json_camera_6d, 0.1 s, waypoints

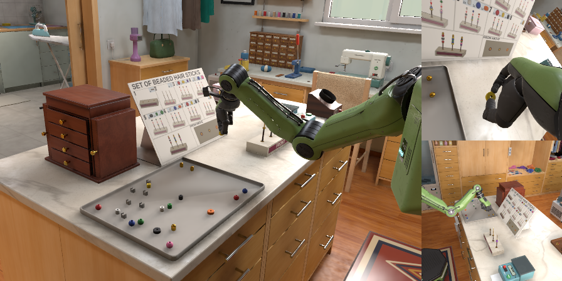R 40 -21 1242, 1 96 28, -13 -28 95, 5, tips 18 32 107, 18 60 108, 7 44 67, -10 42 60. Base. Camera 551, 4 -93 -36
{"arm": {"position": [0.040, -0.021, 1.242], "rotation": [-0.992, 0.047, -0.121, -0.129, -0.275, 0.953], "gripper": 0.005, "thumb": [0.018, 0.032, 0.107], "index": [0.018, 0.060, 0.108], "middle": [0.007, 0.044, 0.067], "ring": [-0.010, 0.042, 0.060]}, "base": [0.000, 0.000, 0.000]}

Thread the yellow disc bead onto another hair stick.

{"arm": {"position": [0.104, -0.069, 1.308], "rotation": [-0.982, -0.080, 0.170, 0.187, -0.330, 0.925], "gripper": 0.002, "thumb": [0.018, 0.033, 0.105], "index": [0.019, 0.057, 0.107], "middle": [0.007, 0.044, 0.067], "ring": [-0.010, 0.041, 0.060]}, "base": [0.000, 0.000, 0.000]}
